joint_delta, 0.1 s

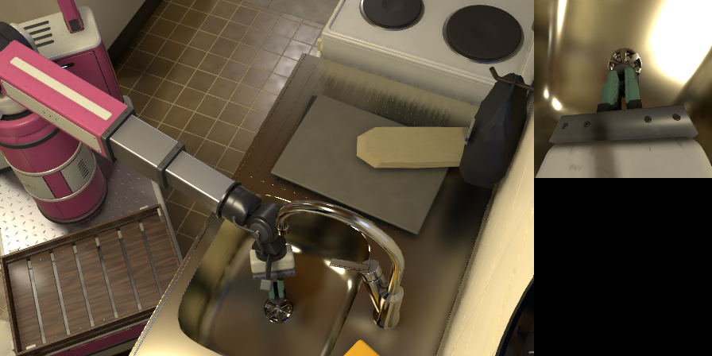R joints -37 85 128 128 -22 -68 56, 658 456 687, 45 -10 -89, -23 -97 0, 10. Camera 1270 302 2163, -52 14 -85, 34 94 -6

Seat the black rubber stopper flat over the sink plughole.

R508487506506504512496498
